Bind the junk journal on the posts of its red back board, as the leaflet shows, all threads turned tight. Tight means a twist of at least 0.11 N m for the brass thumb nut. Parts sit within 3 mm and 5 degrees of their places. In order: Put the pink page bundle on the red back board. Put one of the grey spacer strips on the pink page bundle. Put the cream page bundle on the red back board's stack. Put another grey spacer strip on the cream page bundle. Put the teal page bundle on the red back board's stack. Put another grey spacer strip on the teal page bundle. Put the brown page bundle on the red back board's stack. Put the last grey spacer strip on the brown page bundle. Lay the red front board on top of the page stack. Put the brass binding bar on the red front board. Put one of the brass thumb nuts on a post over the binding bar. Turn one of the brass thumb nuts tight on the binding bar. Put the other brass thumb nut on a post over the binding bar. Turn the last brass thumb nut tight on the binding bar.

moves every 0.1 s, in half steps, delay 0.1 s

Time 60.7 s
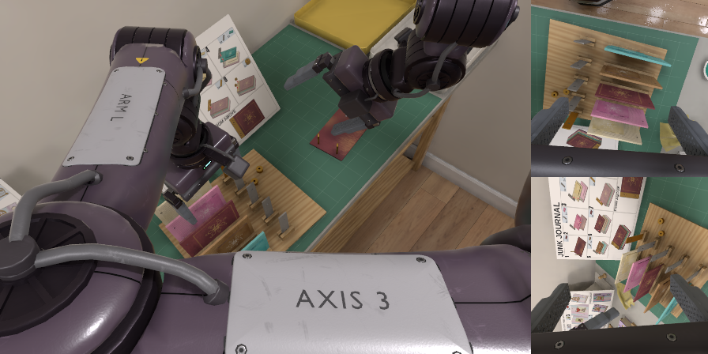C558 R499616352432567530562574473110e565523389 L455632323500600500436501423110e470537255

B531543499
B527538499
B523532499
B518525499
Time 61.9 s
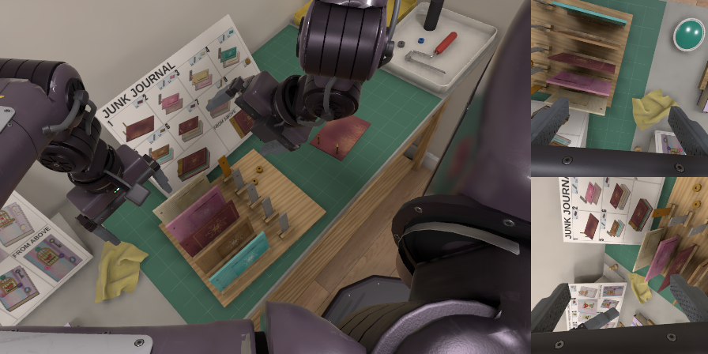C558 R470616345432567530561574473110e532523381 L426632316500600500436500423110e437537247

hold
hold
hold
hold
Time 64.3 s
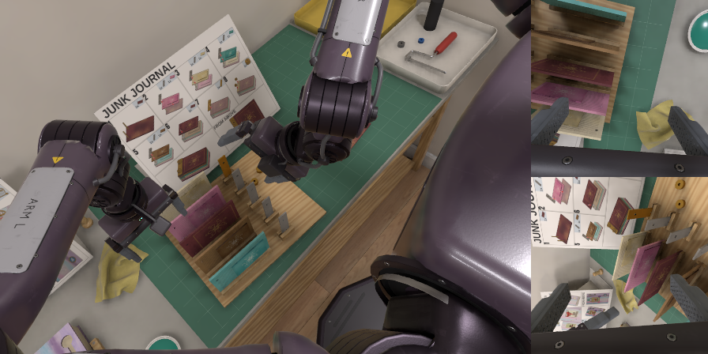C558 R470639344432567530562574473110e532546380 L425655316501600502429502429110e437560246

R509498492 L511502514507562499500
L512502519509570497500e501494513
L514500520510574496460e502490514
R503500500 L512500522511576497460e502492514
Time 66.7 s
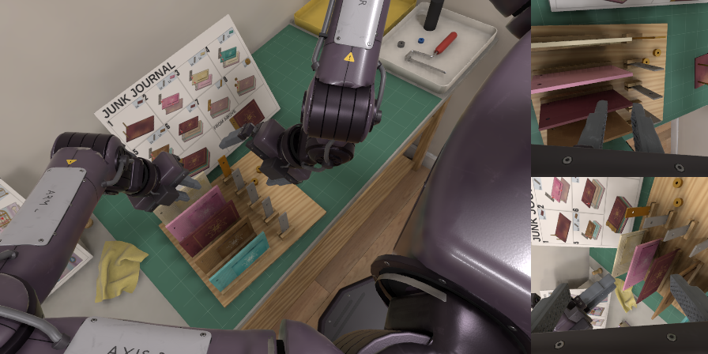C558 R470639343432567530561574473110e531546379 L438659342532590530580457542026e437561254

L512500519531568518500e501506516
L511500520532566519500e498512510
L511500520535566519500e500512511
L512500519536566521500e501506513
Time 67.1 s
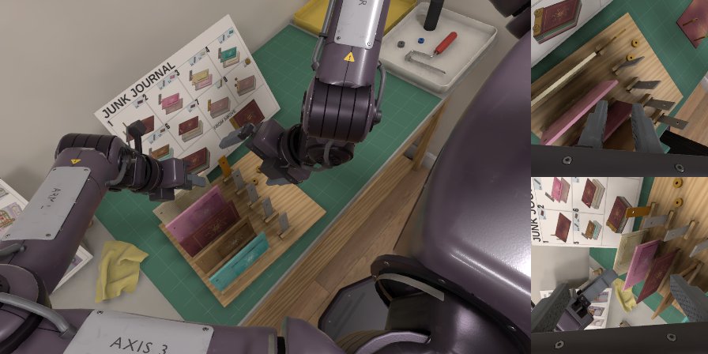C558 R470639343432567530561574473110e531546379 L440659347537586534592468479026e437563257

L512502519536566521500e501512516
L511504517535562519500e501514516
L511510514531556518500e502516520
L510528510522540512500e499526520
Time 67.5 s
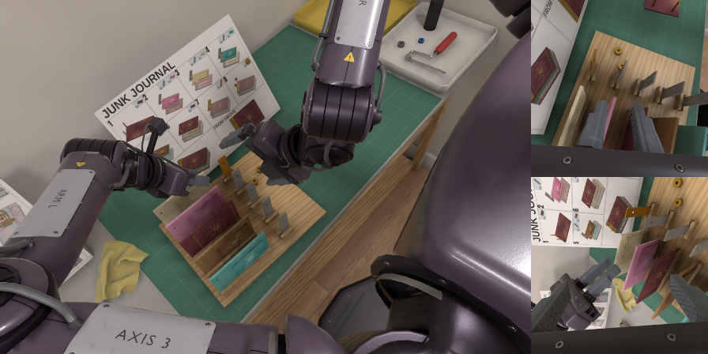C558 R470639343432567530561574473110e531546379 L442661350542583537574493433026e437565259

L507544507513522507500e502538523
L504540502507510504500
L503528500
L501514499
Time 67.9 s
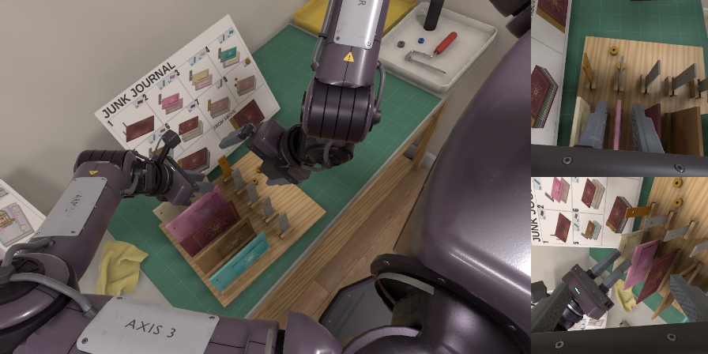C558 R470639343432567530561574473110e531546379 L442669351543582538566500425026e437570261

hold
hold
hold
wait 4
L503504500
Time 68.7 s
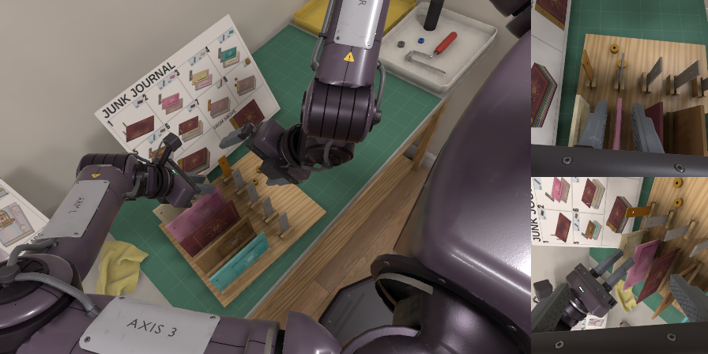C558 R470639343432567530561574473110e531546379 L442670351543582538566500425026e437571262

L501512499
L501522499
L504530499
L504532499
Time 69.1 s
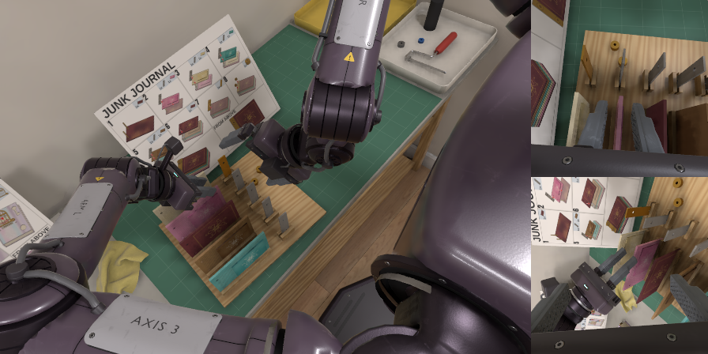C558 R470639343432567530561574473110e531546379 L442674351543582538566500425026e437573263

L503524500
L504516499
L503508500
hold
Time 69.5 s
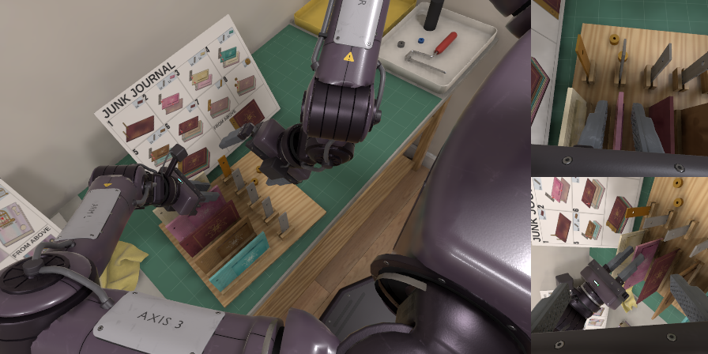C558 R470639343432567530561574473110e531546379 L442679351543582538566500425026e438577264

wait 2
L503498497500500500474
hold
L503498500
hold
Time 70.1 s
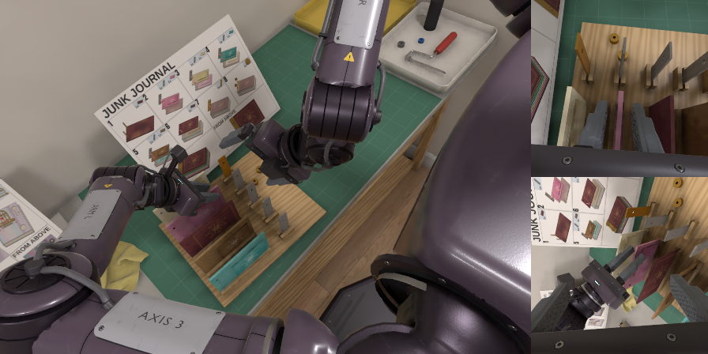C558 R470639343432567530561574473110e531546379 L442679351543582538566500425015e438577264

hold
hold
R499502501 L503494500
R493508504 L504484499
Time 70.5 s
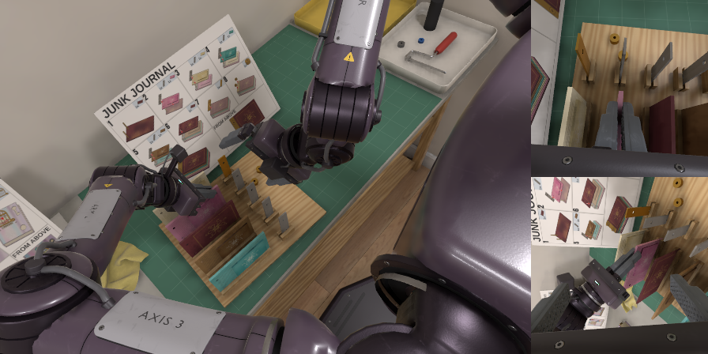C558 R470639343432567530561574473110e531546379 L442679351543582538566500425004e438577264

R481520509 L503464500
R470532512 L503442500
R470532515 L503418500
R479524509 L501402499
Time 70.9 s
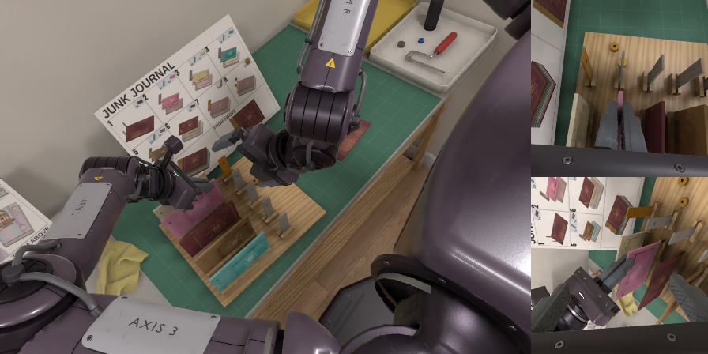C558 R463645346432567530561574473110e530550380 L442667351543582538567500425004e437570260

R490512507 L503396500
R499504501 L504396502
L510410507496498496500
L517438517490494490500
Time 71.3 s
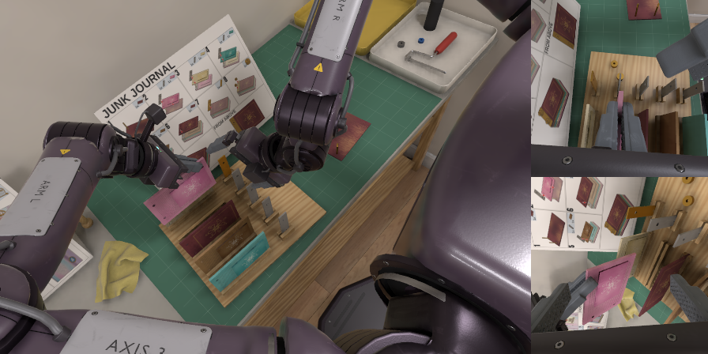C558 R462647347432567530561574473110e529552381 L443645352544582538567498426004e438559256

L522468529486488483500
L526494539484484477500
L530506543481482474500
L531508545481482474500
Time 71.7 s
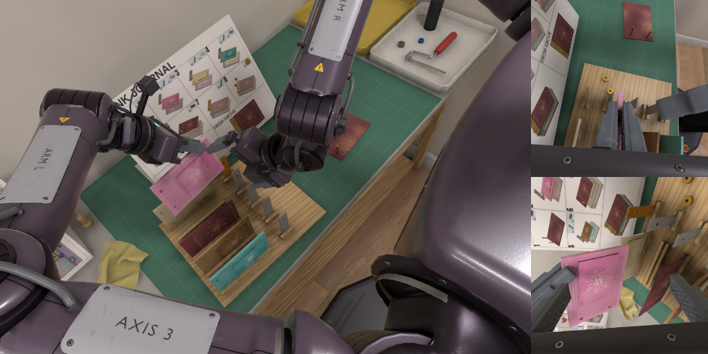C558 R462647347432567530561574473110e529552381 L447642360553578533573478435004e439561266

L533508543482482475500
L533508540482482475500
L531506542482482475500
L531506542481482474500
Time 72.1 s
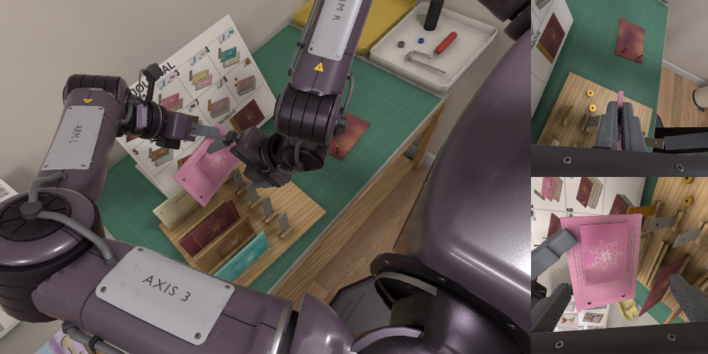C558 R462647347432567530561574473110e529552381 L454644369564571530574455450004e443568278

L531506542481482474500
L530506540482482475500
L525504532486484480500
L518502522490490487500
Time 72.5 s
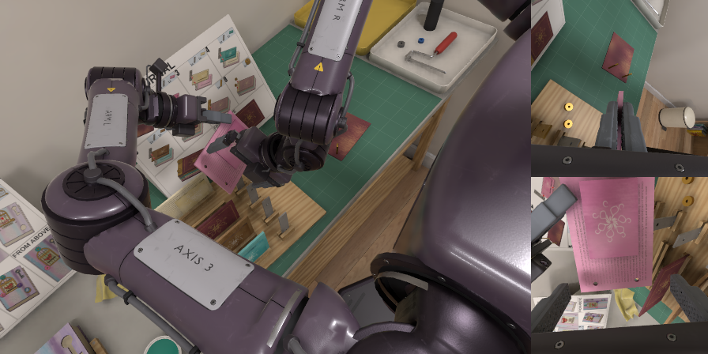C558 R462647347432567530561574473110e529552381 L460646378572562530569436467004e448575288

L510500510496494493500
hold
L503498497
hold
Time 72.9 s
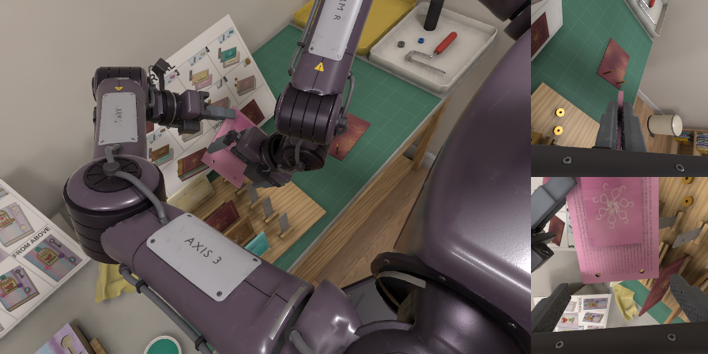C558 R462647347432567530561574473110e529552381 L460646380573561531568433470004e450577290

hold
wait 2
L504498496
hold
hold
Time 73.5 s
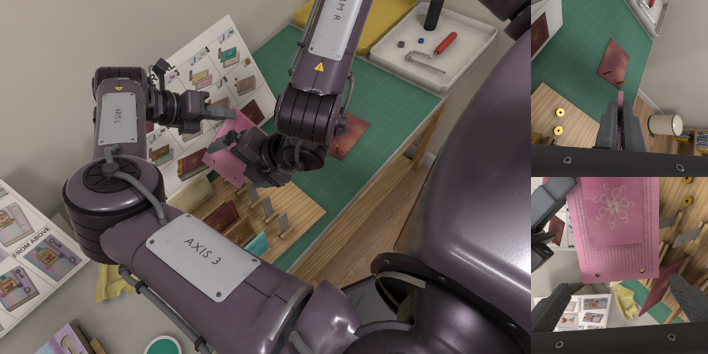C558 R462647347432567530561574473110e529552381 L461646380573561531568433470004e450577290

R500502500
R494508503
R486516505
R481520507
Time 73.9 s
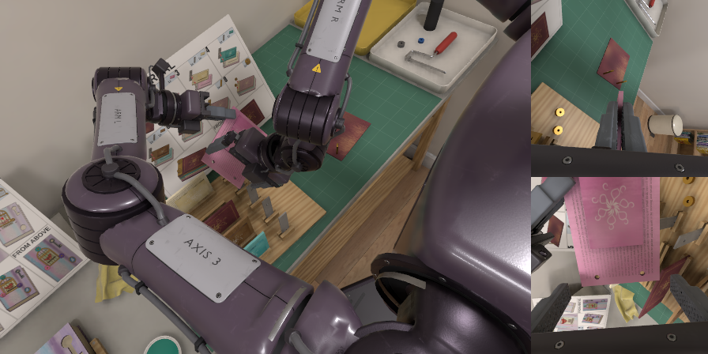C558 R460649348432567530561574473110e529553381 L461646380573561531568433470004e450577290

R483520508
R484516507
R487512504
R491510503
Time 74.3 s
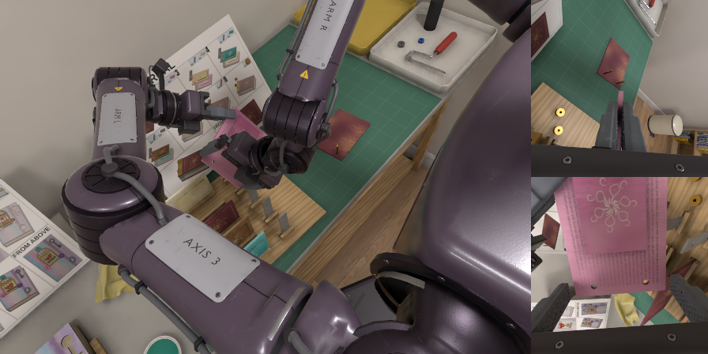C558 R456653350432567530561574473110e528555380 L461646380573561531568433470004e449577290

R494508503
R497504500
R500500500
hold
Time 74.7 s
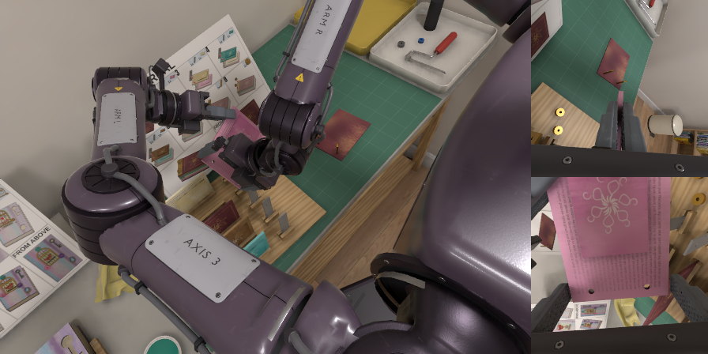C558 R454655350432567530561574473110e527556380 L460646380573561531568433470004e449577290

hold
R501498499500500500480
hold
hold
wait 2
